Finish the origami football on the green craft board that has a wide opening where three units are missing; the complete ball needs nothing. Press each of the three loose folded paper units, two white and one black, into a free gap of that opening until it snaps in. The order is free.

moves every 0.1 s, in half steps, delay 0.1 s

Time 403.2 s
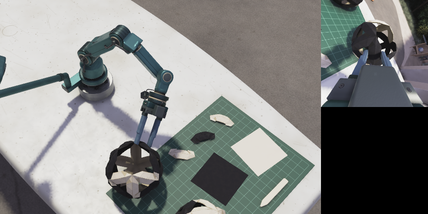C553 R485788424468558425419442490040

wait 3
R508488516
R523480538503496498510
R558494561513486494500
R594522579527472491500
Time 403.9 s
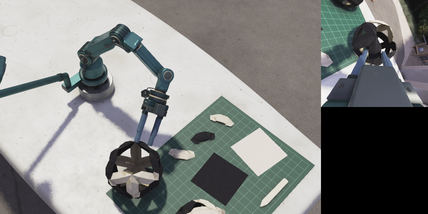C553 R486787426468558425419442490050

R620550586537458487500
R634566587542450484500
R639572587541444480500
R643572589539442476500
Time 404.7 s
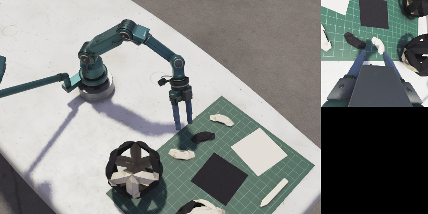C553 R528804455520585451433475430052

R647532600520444460500
R640536593516450460500
R611544568511464468500
R576546541505476478500
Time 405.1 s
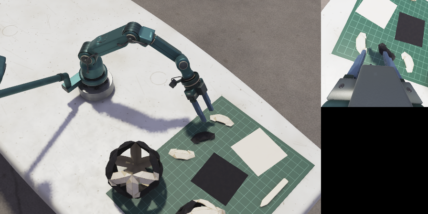C553 R548809470546583468452493413052

R541536517
R518520506501494495500
hold
hold
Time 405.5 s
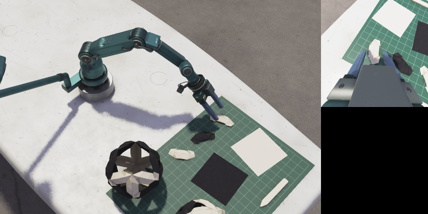C553 R558815475556579475461499408052

hold
hold
R511514496500500500497
R523526491500500500496
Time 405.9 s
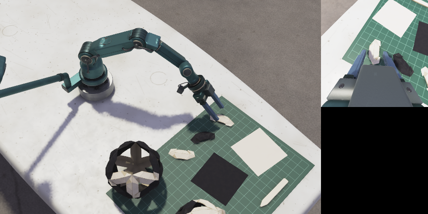C553 R558815475557579476461500408052

R526534489
R523534491500500500497
R515528493
R507520496
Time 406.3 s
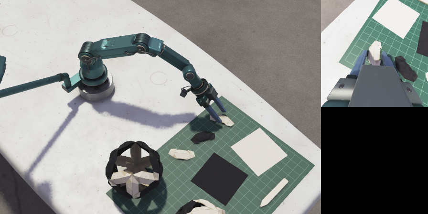C553 R561820473556579476461500408045

R503510498
hold
hold
R500500500500500500497
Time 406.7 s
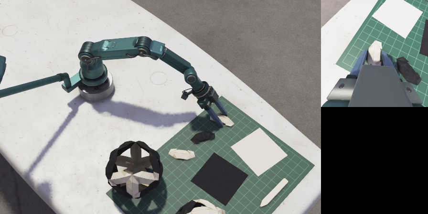C553 R562822473557579476461500408045

R500500500500500500496
hold
R500500500500500500497
hold
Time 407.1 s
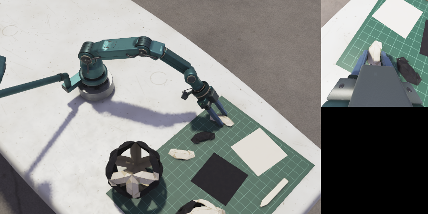C553 R562822473557579476461500408039

hold
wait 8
R498480492500502500497
R492456479500506500509
R478426452501514502500
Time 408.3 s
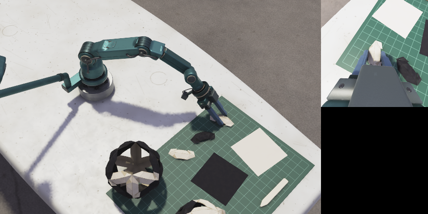C553 R562821472556579476461500408038

R461406428504522502500
R442398409507528503497
R429398402511530503496
R418402403513530502509
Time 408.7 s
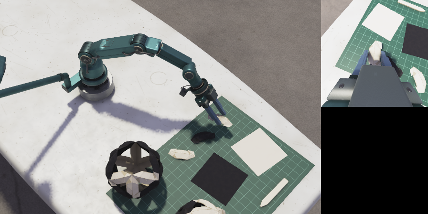C553 R556806461552580471450501413037

R410406405514530501497
R400412408514528501500
R393416413516528500500
R404430430515524498497
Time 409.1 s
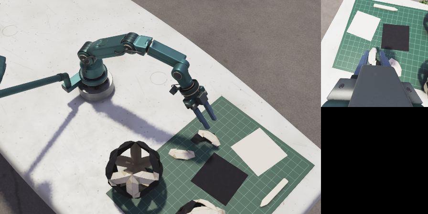C553 R544793447548582470438507422033

R436456457
R470480481504508500497
hold
R499500498501500502497
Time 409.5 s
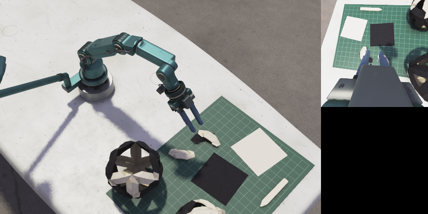C553 R532784438546584470431513429027

hold
R500500500500500500497
hold
R500500500500500500497
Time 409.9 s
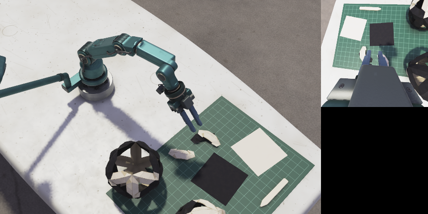C553 R531784438545584471430513429021

R500500500500500500500
R500500500500500500497
hold
R500500500500500500497
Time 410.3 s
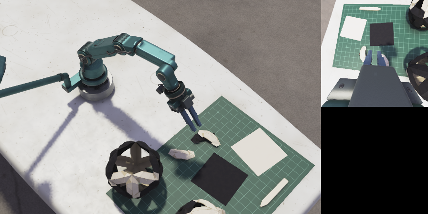C553 R531784438545584471430513429015

hold
R500500500500500500497
hold
R500500500500500500497
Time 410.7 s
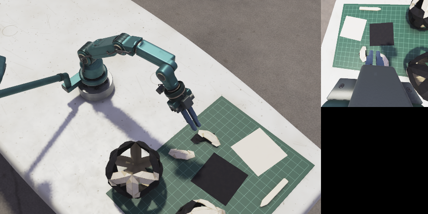C553 R531784438545584471430513429008

hold
R504506502498500501540
R512526512494500506540
R524550525488498514540
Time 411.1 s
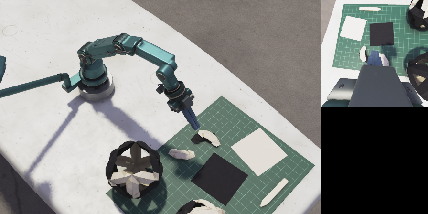C553 R531784438545584470430513429000

R541580545479492520523
R559602563473484521500
R569618575474476518500
R567616572478474513500
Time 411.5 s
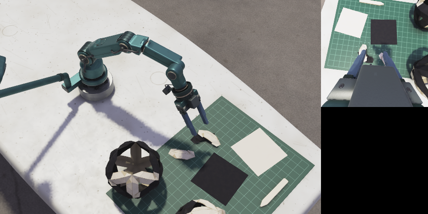C553 R538797445538585462433497426053

R552600551486478508500
R533574527493486504500
R516544511
hold
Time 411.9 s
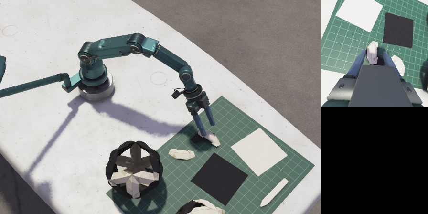C553 R546813453538583460442487420053

hold
hold
hold
R508510490500500500497
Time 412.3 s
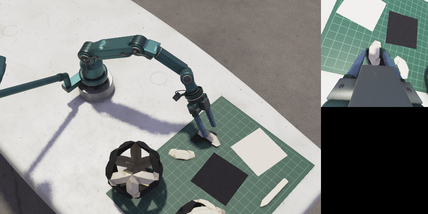C553 R547814454538583460443487419053

R517522482500500500496
R519532481
R516534483499500498497
R508528490
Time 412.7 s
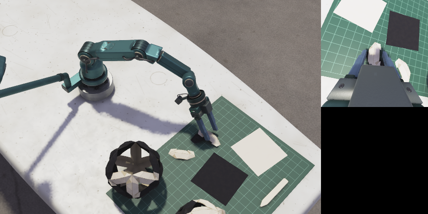C553 R549818451538583460443487419046

R503520493
R501512497500500500500
hold
hold
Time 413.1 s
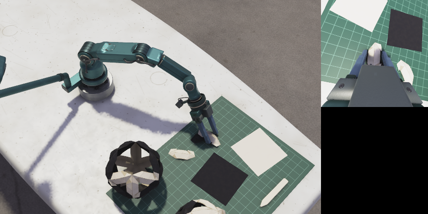C553 R550821450538583460443487419046

R500500500500500500497
R500500500500500500496
hold
R500500500500500500497
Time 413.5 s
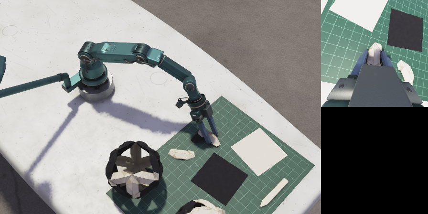C553 R550821450538583460443487419042

hold
R500500500500500500497
hold
hold
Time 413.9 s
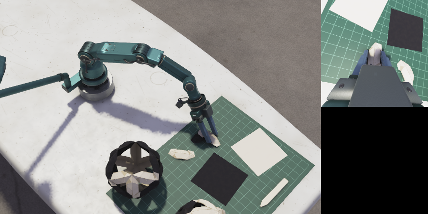C553 R550821450538583460443487419037

R500500500500500500496
R500500500500500500509
R500500500500500500497
R500500500500500500496
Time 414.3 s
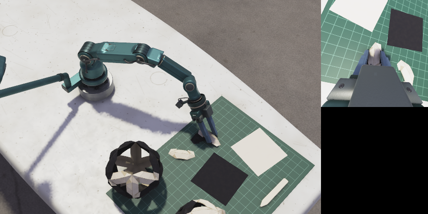C553 R550821450538583460443487419036

R500500500500500500509
R500500500500500500497
hold
R500500500500500500509
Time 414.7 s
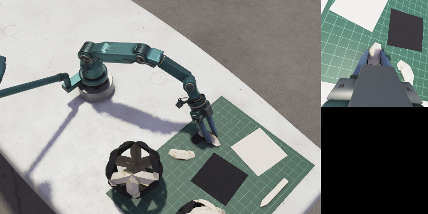C553 R550821450538583460443487419034

hold
R500500500500500500497
R500500500500500500496
R500500500500500500509
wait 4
R500494500
R500488500
R500478500
R500468500
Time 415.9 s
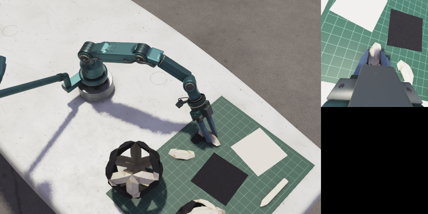C553 R550820450538583460443487419034

R500460500
R501456502
R500466500
hold
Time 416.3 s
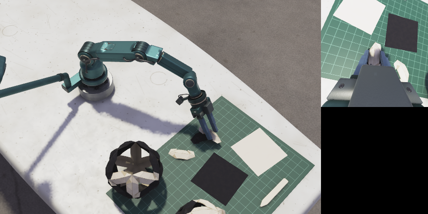C553 R550814450538583460443487419034

R500492500
hold
hold
hold
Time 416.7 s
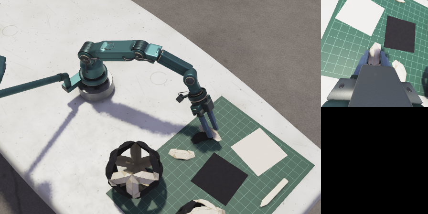C553 R550812450538583460443487419034

R494482490502502499500
R484460477503506498500
R463432454506512494500
R444414434506520491500
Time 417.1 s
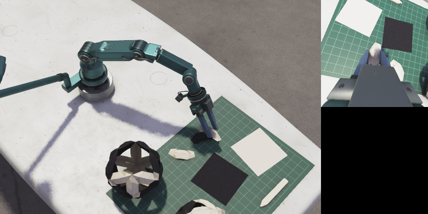C553 R548809448538583460441489420034

R424404420510524489500
R412404416512526488500
R402408415512526486500
R396412418514526485500
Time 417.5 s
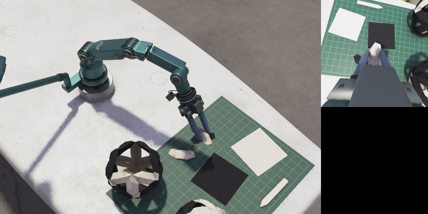C553 R535792434539583460430498429034

R390418422513526483500
R386422427514524480500
R380426430513524478500
R374432431513522478500
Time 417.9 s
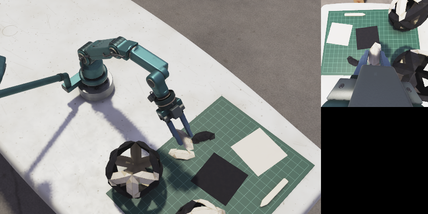C553 R519780423541582461422510438034

R371440433512520477500
R367450435511518475500
R363460436508516474500
R361474437507514473500
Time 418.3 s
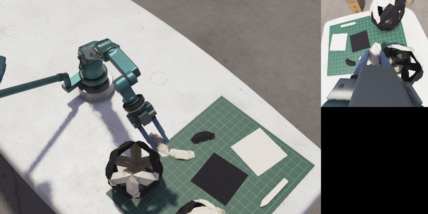C553 R495770411549578462418527449034

R362496438504512472500
R370518443501510471500
R402538458498508478500
R440546478
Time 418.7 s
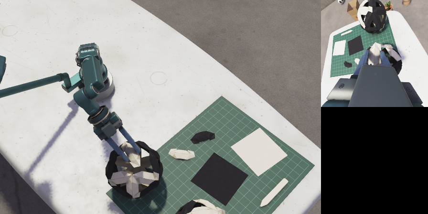C553 R477771402558571461420539454034

R472536492499504494500
hold
R496508500
R498502501500500500509
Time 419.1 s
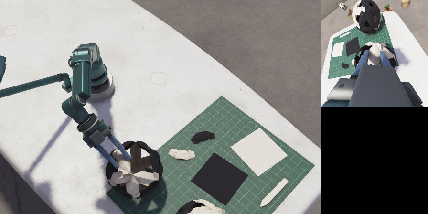C553 R471776400560568459421542455035

R500502500
R500500500500500500509
hold
R500500500500500500509
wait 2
R502508503501500502500
R503514505
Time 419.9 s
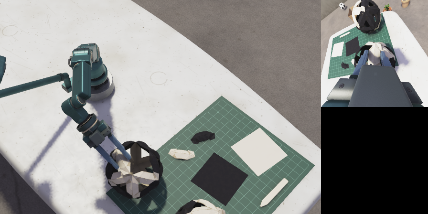C553 R471776400560568459421542455037

R504516507501500502509
R503514505
R504512502
hold
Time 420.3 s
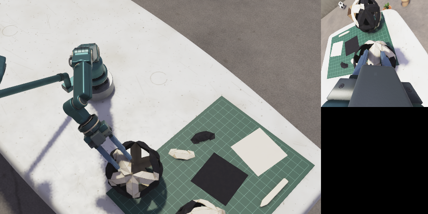C553 R472778401560569459421542456037

R503506501
hold
hold
hold
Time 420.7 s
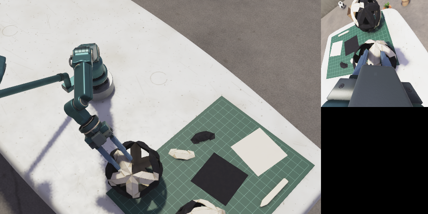C553 R472779401560569459421542455037

R500502500
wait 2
R500502500500500500510
R500500500500500500507
R500498500
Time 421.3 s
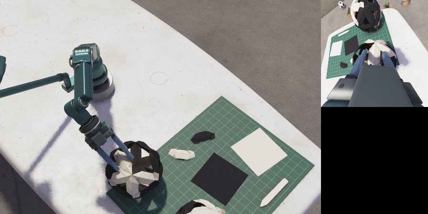C553 R472780402560569459421542455047

R496490498
R491482496
R489478497499502503500
R488476500497502507500
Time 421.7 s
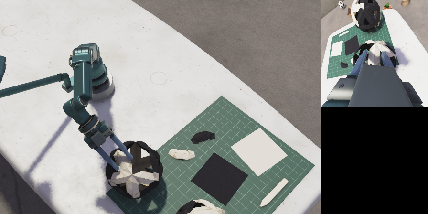C553 R471778401559569459421542456044

R490480503495500510500
R493486504495500510500
hold
R499496503498500504500
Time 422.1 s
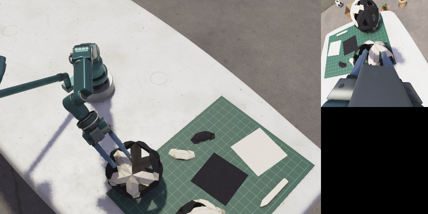C553 R470775402556571457419536455044

hold
hold
hold
R500500500500500500463
hold
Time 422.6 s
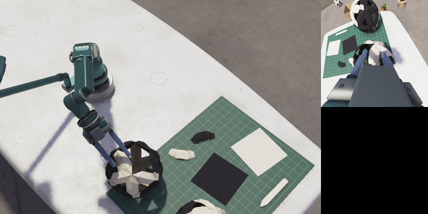C553 R470775402555571457418536455044

hold
hold
hold
R500504500
R503506501
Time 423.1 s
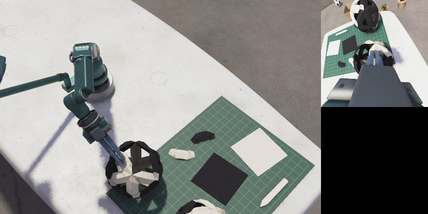C553 R470775402555571457418536455004

R504510502
R504510502
R504512502
R503510501
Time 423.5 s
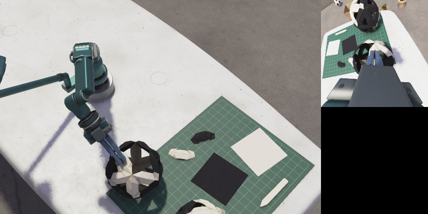C553 R470776402555571457418536455004

hold
hold
R498500501
R498496501
R497490499
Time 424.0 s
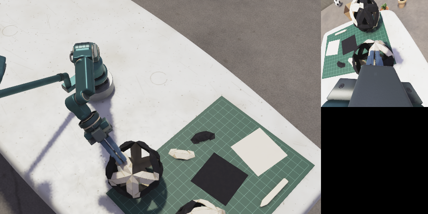C553 R470777402555571456418536455004

R496486498
hold
hold
hold
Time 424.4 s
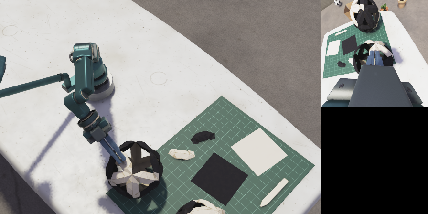C553 R470775402555571457418536455004

hold
R501480509503498505500
R507464526507494512540
R525464564518492534540
R540476602530494557536
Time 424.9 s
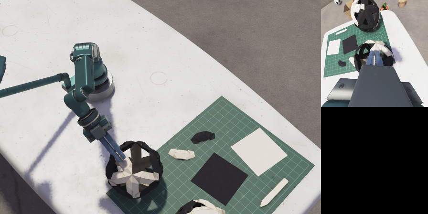C553 R470772404553574459418534454027

R548498618530504577500
R542510612522516590500
R540522590505524590500
R539526568490530588500
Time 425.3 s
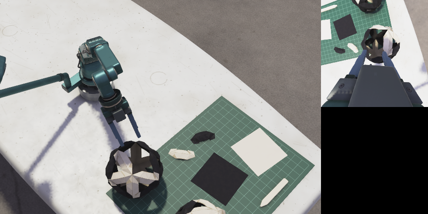C553 R478772422517594472409504459048

R542530547477530577500
R543534532467528565500
R542536524461524556500
R531542509466518544500
